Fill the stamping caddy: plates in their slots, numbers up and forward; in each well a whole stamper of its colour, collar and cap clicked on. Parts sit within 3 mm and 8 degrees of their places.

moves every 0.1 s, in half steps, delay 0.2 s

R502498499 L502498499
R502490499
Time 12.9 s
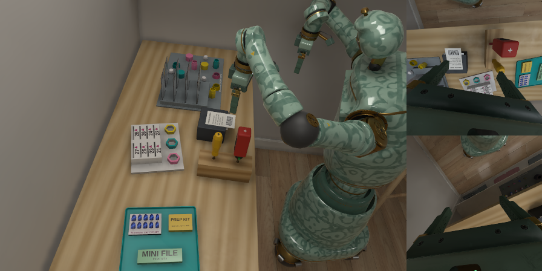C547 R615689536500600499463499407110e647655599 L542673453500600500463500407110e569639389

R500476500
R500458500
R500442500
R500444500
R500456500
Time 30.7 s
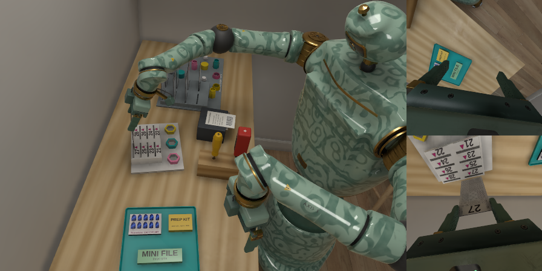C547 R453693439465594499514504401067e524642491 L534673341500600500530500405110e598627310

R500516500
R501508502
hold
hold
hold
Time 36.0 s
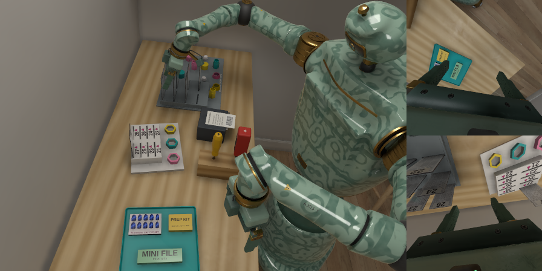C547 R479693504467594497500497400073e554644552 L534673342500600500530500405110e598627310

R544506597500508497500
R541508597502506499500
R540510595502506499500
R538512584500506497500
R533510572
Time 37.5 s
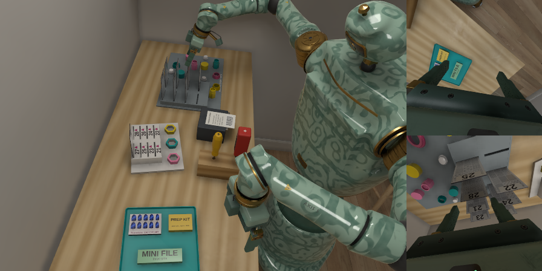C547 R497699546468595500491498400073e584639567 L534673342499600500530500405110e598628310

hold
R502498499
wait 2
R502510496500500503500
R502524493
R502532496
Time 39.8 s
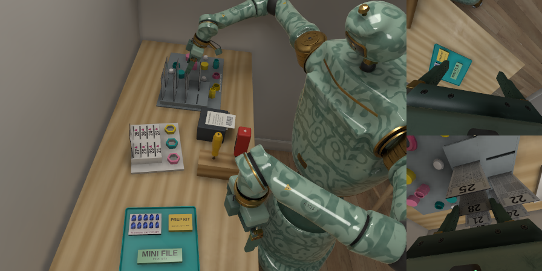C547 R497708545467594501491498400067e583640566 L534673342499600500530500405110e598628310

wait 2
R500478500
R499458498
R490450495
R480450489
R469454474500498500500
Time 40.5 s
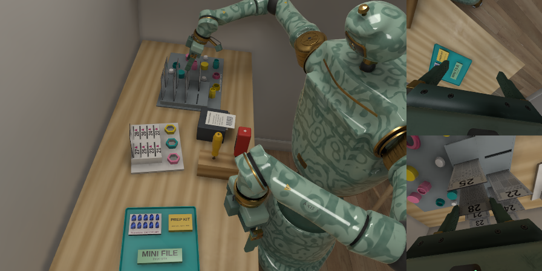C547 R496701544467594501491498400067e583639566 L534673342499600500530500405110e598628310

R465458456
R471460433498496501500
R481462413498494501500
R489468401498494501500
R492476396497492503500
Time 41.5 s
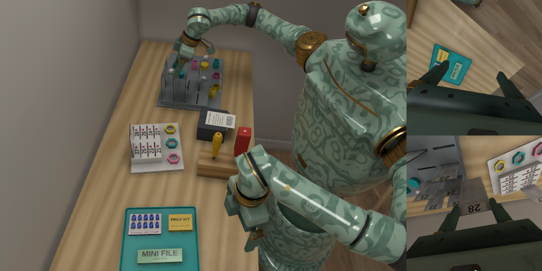C547 R484685502467594495502495400067e555650553 L534673342499600500530500405110e598628310

R431500417497492503500e431478432
R428500419497492503500e439480429
R426504424497492503500e442482423
R423510426497494503500
R424516430498494504500
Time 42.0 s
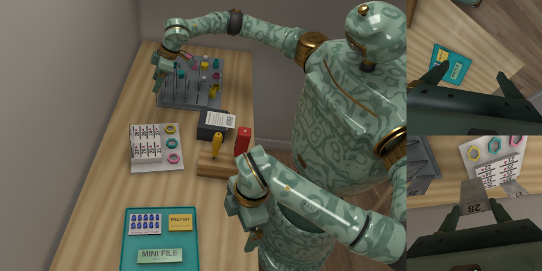C547 R465686478467594489510492401067e536647533 L534673342499600500530500405110e598628310

R436526441498494504500e465498422
R454534455
R471532475
R485534489
R495528497
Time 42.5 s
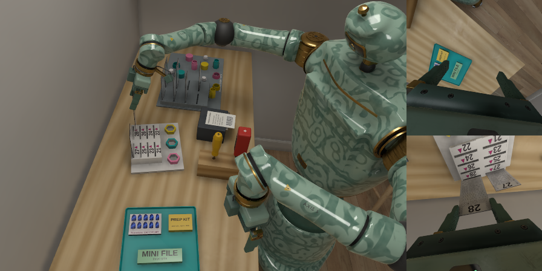C547 R450693463467593487514491401067e527648513 L534673342499600500530500405110e598628310

R498518501
R501508502
R501502502
hold
hold
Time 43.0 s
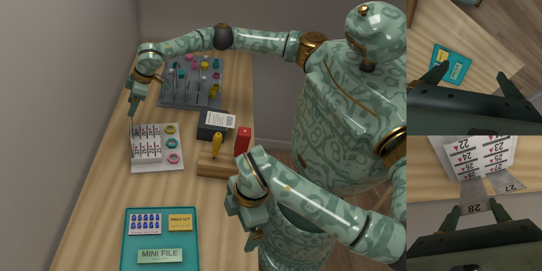C547 R449698463466593487514491401067e527650512 L534673342500600500530500405110e598628310

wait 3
R498500501502498499500
R496502501
R496504498
R496506498
R497504503
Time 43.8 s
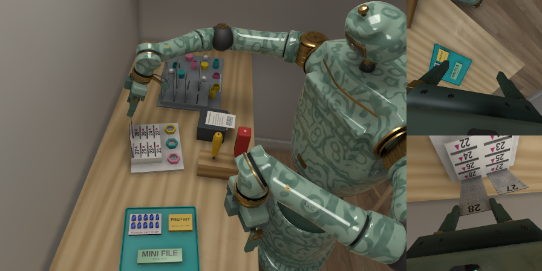C547 R448699463467594487515492401067e527650511 L534673342500600500530500405110e598628310

R500504506
R501506504
R501508502501500502500
hold
hold
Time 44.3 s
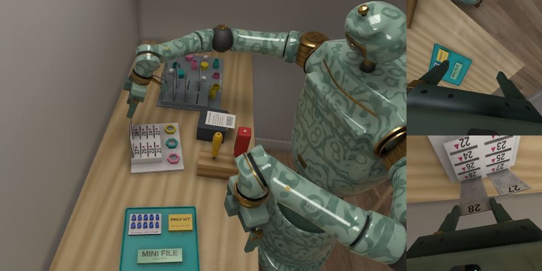C547 R448701463467594487515491401067e527651511 L534673342499600500530500405110e598628310

R501498502503500500500
hold
hold
R503506497505500503500
R503516492508500503500
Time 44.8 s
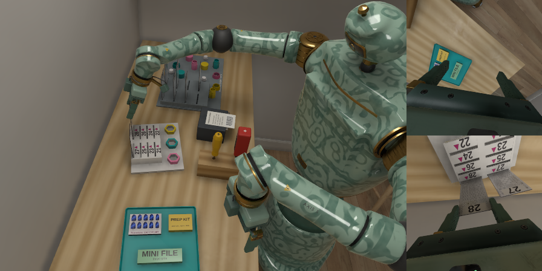C547 R448701463467594487515492401067e527651511 L534673341500600500530500405110e598628310

R503522492508500503500
R502522496504500502500
R502518499
R502512499
R502506499
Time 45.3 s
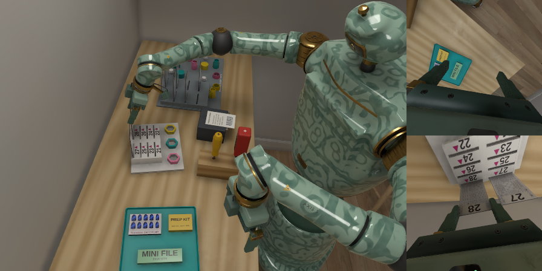C547 R449707462465593492514497401067e527653509 L534673342500600500530500405110e598628310

R502502499500500500510
R502500499500500500506
hold
hold
hold
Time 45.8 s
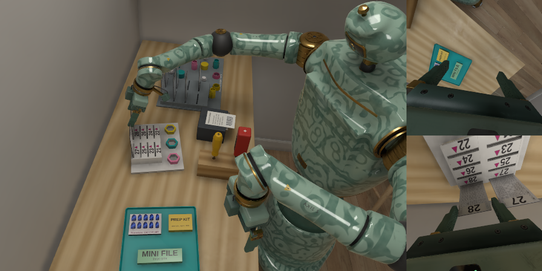C547 R449708461465594492514497401073e527654509 L534673342500600500530500405110e598628310

R501498502
hold
hold
hold
R500476500
R501454502
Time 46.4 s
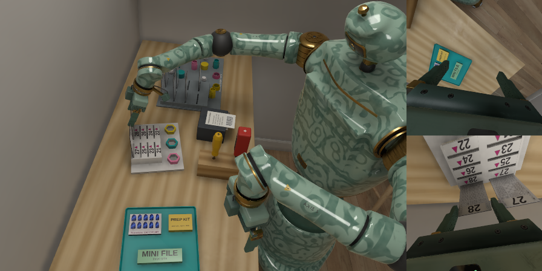C547 R449708461465594492514497401073e527654509 L534673342500600500530500405110e598628310

R504448505
R509452511
R519458526502502499500
R531466542
R544476560500504500500
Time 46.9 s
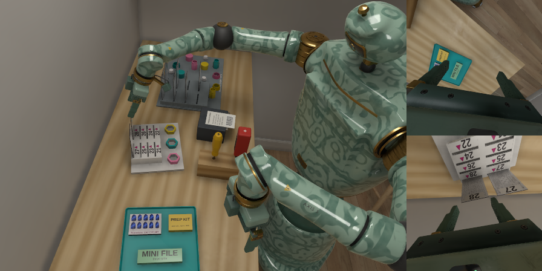C547 R451695464465594493514497401073e527647513 L534673341500600500530500405110e598628310

R557484575499506498500
R563494583500506497500
R565500584500508497500
R566504586499508496500
R566506586499508496500
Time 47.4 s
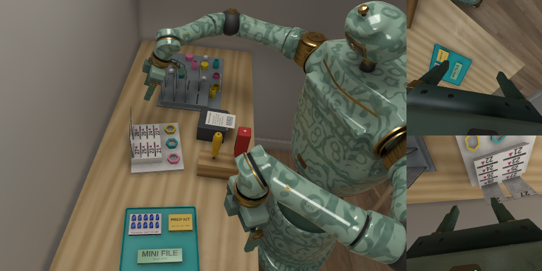C547 R467691486465594495508498400073e538645536 L534673342500600500530500405110e598628310

R566506586500508497500
R564506587502510496500
R564506587500510494500
R566508586500508497500
R566508586500508497500
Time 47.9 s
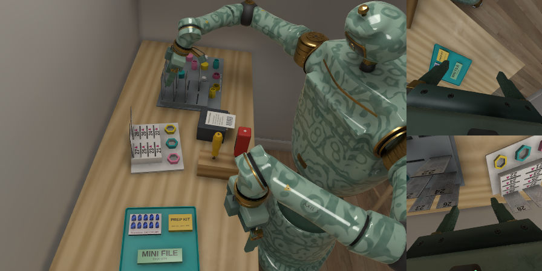C547 R482693508467594498501498400073e557645555 L534673342500600500530500405110e598628310

R565508584500508497500
R563510586500508497500
R563510583500508497500
R557510572500506497500
R548510562500504497500e563500515
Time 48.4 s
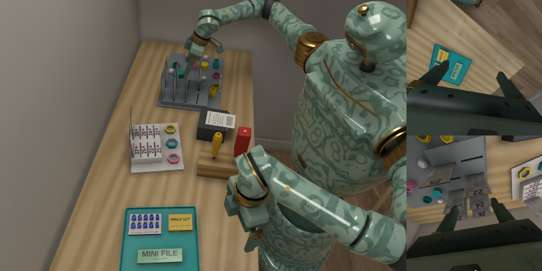C547 R501696533468595500493498400073e581643566 L534673342500600500530500405110e598628310

R535510547e550502509
R525508532
R517504520
R512502514
R507502508
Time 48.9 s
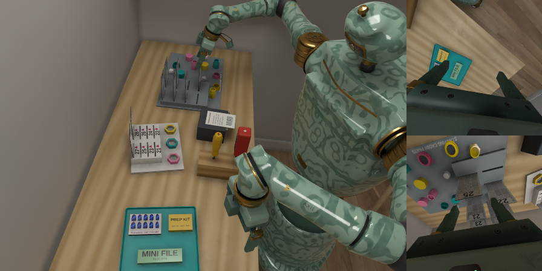C547 R509698543469595501492498400073e594642568 L534673342500600500530500405110e598628310

hold
hold
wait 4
R503510503501502502500
R504524505501502504500
R504534502
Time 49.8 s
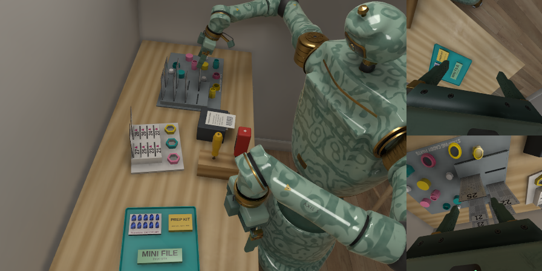C547 R509699544469595501491498400073e595642569 L534673342499600500530500405110e598628310

R503538500
R502532499
R502522499
hold
R500502500
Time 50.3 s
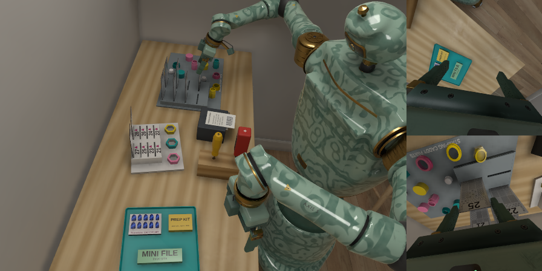C547 R510708544467595502491499400073e595642569 L534673342500600500530500405110e598628310

hold
R501500502500500500460
R501498502500500500460
R503498500500500500460
R502498499500500500490
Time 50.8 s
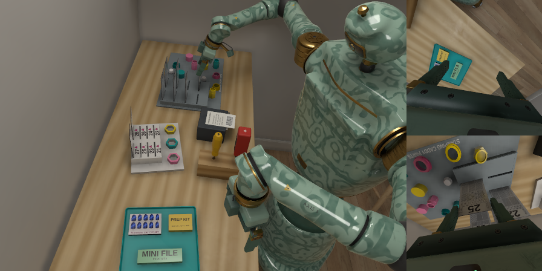C547 R510708544467594502491499400067e595642569 L534673342499600500530500405110e598628310

R500498500500500500490
R500498500500500500490
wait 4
R500478500
R499454498
R497440490e500500500
R492434478500498500500e489504499
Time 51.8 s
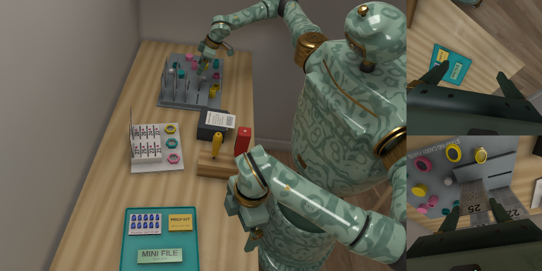C547 R510705544467595502491499400067e595642569 L534673342500600500530500405110e598628310

R482428460e468502496
R475426443503496500500
R471430430
R472434421501496502500
R474440414501494502500
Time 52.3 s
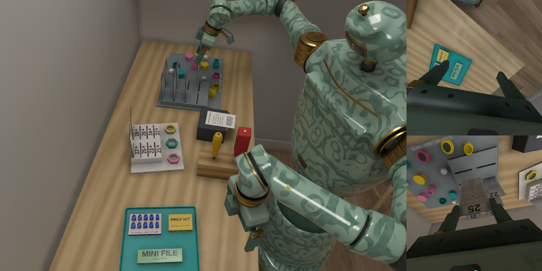C547 R505684532467594502493500400067e585642567 L534673342500600500530500405110e598628310

R478448410501494502500
R477458406501494502500
R475468403501494502500
R466484402501492502500
R458498405501492502500e418496441
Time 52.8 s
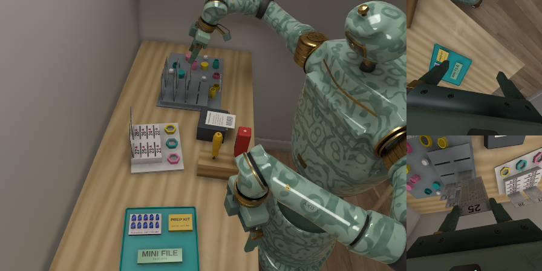C547 R499672509467594501498501400067e562642558 L534673342499600500530500405110e598628310

R452508407500492503500e428490441
R450514408500494503500e434486435
R447516411501494502500e440484433
R446520412501492502500e446482431
R446522412500492503500e450488427
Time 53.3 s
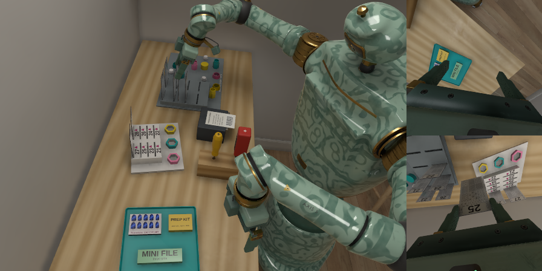C547 R486673483466594501504502400067e541639540 L534673342499600500530500405110e598628310

R444522414500494503500e455496423
R445526415500494503500e459492419
R444528416500494503500
R444530416500494503500
R448536421500494503500
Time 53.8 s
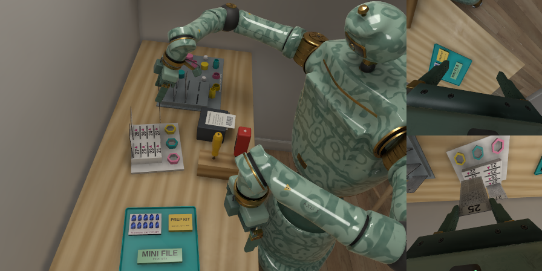C547 R471680458466594500511503401067e529637517 L534673342499600500530500405110e598628310

R457544437
R468546454500498503500
R481542474
R491536489
R496526498
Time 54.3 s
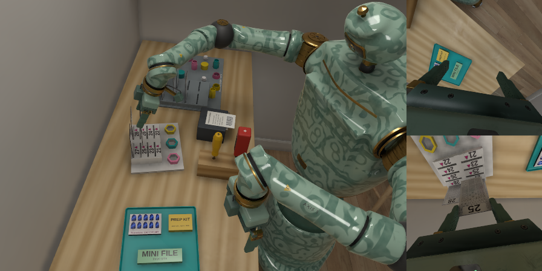C547 R459692440465594499514504401067e524642497 L534673341500600500530500405110e598628310

R500518500
R501508502
hold
hold
R501500502
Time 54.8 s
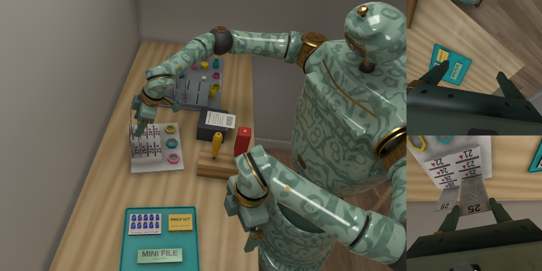C547 R459696439465594499514504401067e524645497 L534673342499600500530500405110e598628310

hold
hold
hold
R503506500500498500500
R503514500
R501514502
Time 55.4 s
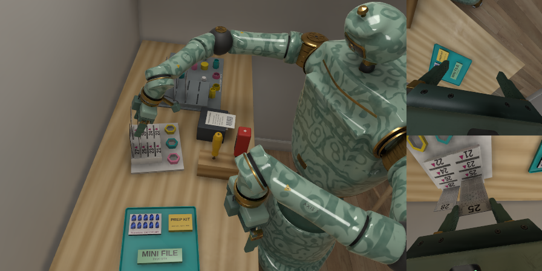C547 R459698439465594498514504401067e524645497 L534673342499600500530500405110e598628310

R498508501
R499504498
R500502494
R503504497e502496499
R503508500e501494502
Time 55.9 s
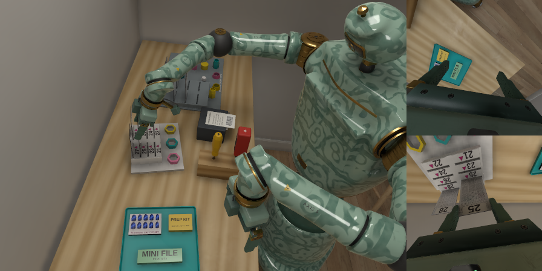C547 R459700439465594498515504401067e524647496 L534673342499600500530500405110e598628310

R501504502
hold
hold
hold
R502506506494500500500
R502516509492500499500
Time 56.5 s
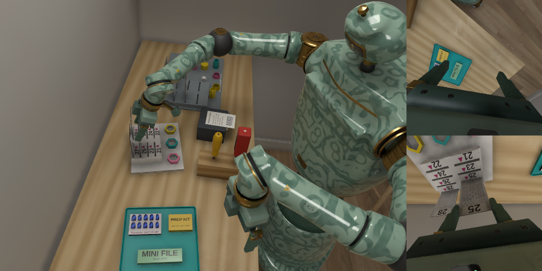C547 R459701439465594498514504401067e524646496 L534673342500600500530500405110e598628310

R501522510493500498500
R502522506494500500500
R503518503
R501514502
R501508502500500497500
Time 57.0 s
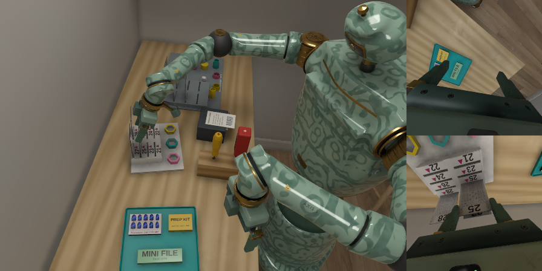C547 R459706441465593493514498401067e525650500 L534673342500600500530500405110e598628310

R502502499500500497510
R503500500500500500506
hold
hold
hold
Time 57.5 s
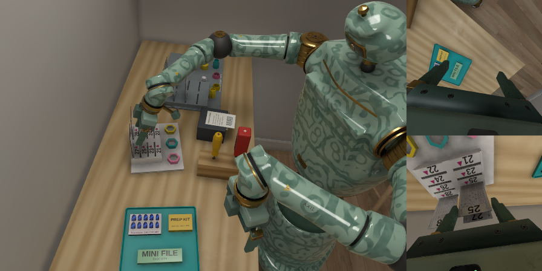C547 R459708441465594493514498401073e525651500 L534673342500600500530500405110e598628310

hold
R500478500
R500456500
R501448504
R503452513
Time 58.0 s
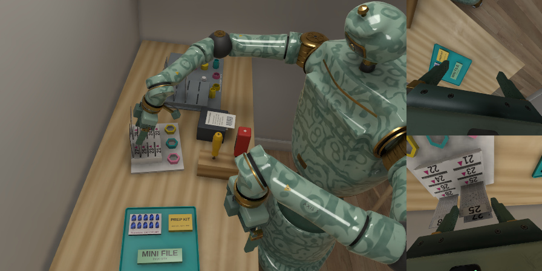C547 R459705441465594493514498401073e525648500 L534673342500600500530500405110e598628310

R505460527
R507466544502502499500
R511476567500506497500
R513484586499508498500
R514492596499508498500
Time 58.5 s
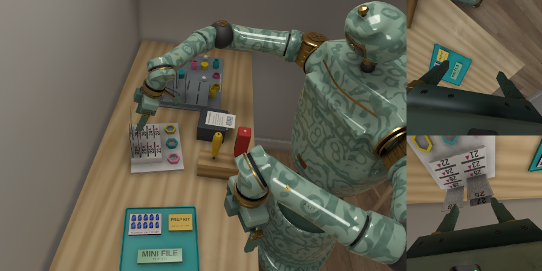C547 R460693451466594494512498401073e526642510 L534673341500600500530500405110e598628310

R515496600500508497500
R516500602502508496500
R516504602500510497500
R514506602500510497500
R514506602502510499500
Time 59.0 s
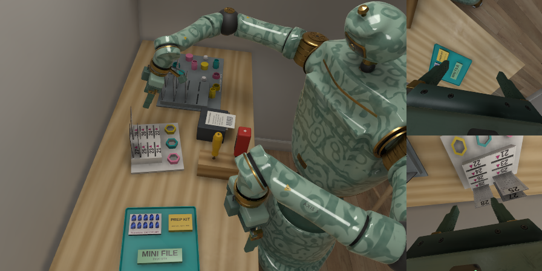C547 R463692475467594496506498400073e535642531 L534673342500600500530500405110e598628310

R515508600502510499500
R515508600500510497500
R515508600500510497500
R515510598500508497500
R512512585502506499500
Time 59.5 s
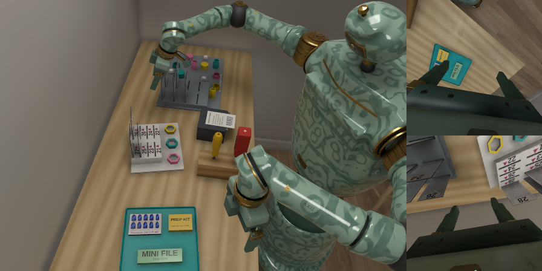C547 R467694504468595499496498400073e547643546 L534673342499600500530500405110e598628310

R510510570502504499500
R507508552
R506506537500502500500
R505506525
R503504516
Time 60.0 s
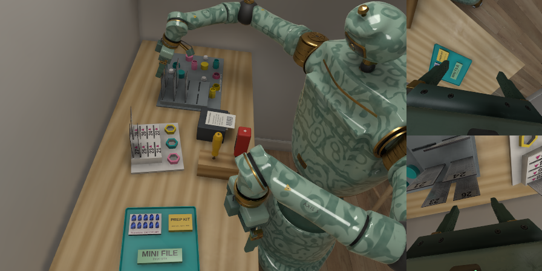C547 R469697523469595501492498400073e554644552 L534673342499600500530500405110e598628310

R502500509
hold
hold
hold
hold
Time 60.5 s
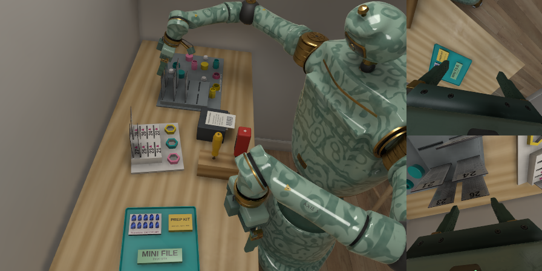C547 R470698526469595501491498400073e555644553 L534673342499600500530500405110e598628310

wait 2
R503502495
R506504489501500502500
R505510493
R503520500
R503532500
R502538499
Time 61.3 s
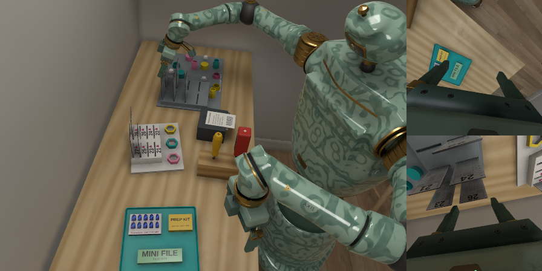C547 R471701525468595502491499400073e555645553 L534673342499600500530500405110e598628310

R500532500
R501520502
R503510500
hold
hold
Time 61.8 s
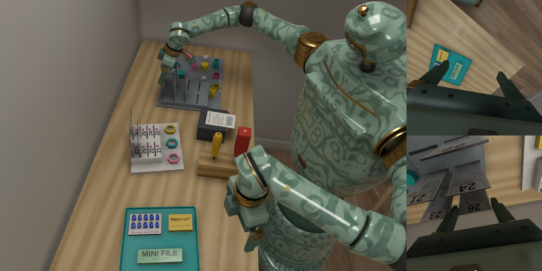C547 R471708525468595502491499400073e555647553 L534673342499600500530500405110e598628310

R500498500500500500460
R500498500500500500460
R500498500498500501460
R502498499498500501490
R502498499500500500490
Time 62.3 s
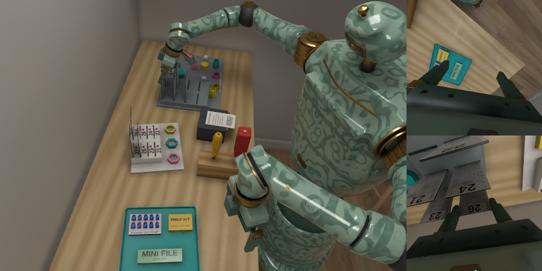C547 R471708525468595501491498400067e555647553 L534673342499600500530500405110e598628310

R500498500500500500490
hold
hold
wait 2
R500474500
R500448500
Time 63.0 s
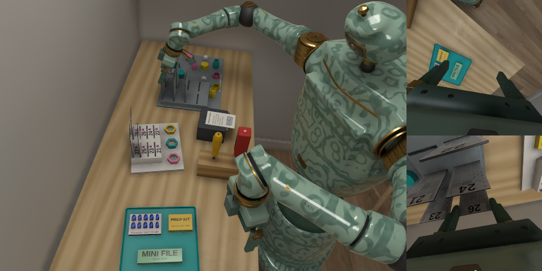C547 R471708525468595501491498400067e555647553 L534673342499600500530500405110e598628310

R496426493
R493416485500498500500
R489426472500494500500
R486444459498494501500e480472483
R483460438498494501500e467472471
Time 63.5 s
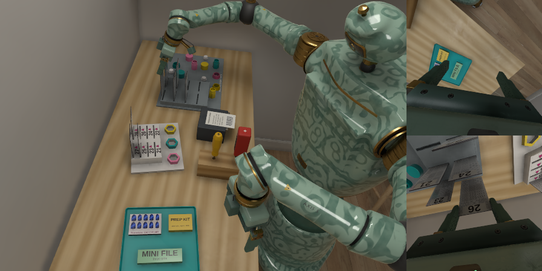C547 R470691523468595500493498400067e553642552 L534673342499600500530500405110e598628310

R478470416497490500500e463482463
R476484402496488501500
R475494395497488503500
R477502393497488503500
R477508393496488501500
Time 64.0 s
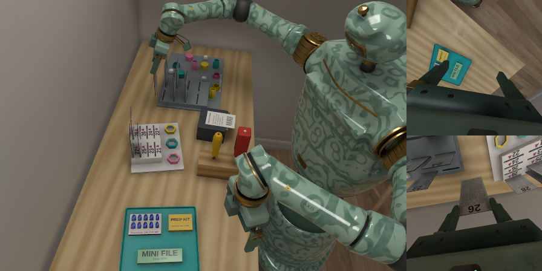C547 R464683501467594495502495400067e542638541 L534673342500600500530500405110e598628310

R477514393496488501500
R478522398497490503500
R481532413497492503500
R485538434497494503500
R492538460
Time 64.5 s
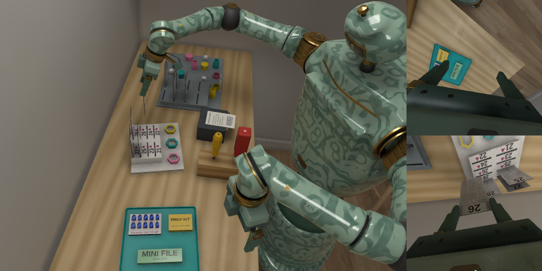C547 R458688472468594489512493401067e531640523 L534673342500600500530500405110e598628310

R497534481498498501500
R500526494
R502518499
R500510500
hold
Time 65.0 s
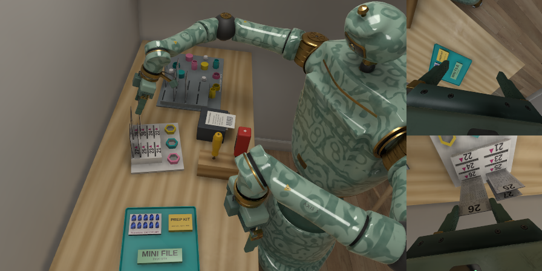C547 R456697464467594487514492401067e529644519 L534673342499600500530500405110e598628310

hold
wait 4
R500498500
R497500500501500502500
R496504498
R497506500
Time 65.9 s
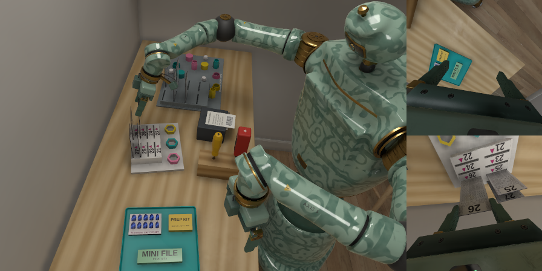C547 R455698464467594488514492401067e529644518 L534673342500600500530500405110e598628310

R498504504
R500504506
R501506502
R503506500503500500500
R503504500
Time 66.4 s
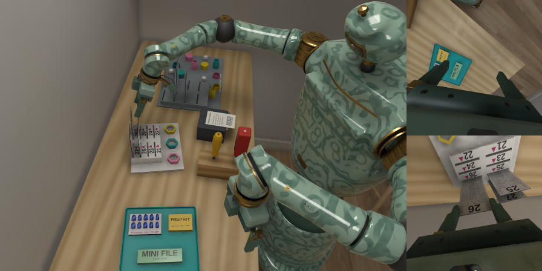C547 R455700464467593487514492401067e529646518 L534673342499600500530500405110e598628310

R501500502
hold
hold
R502506496505500503500
R503514492508500503500
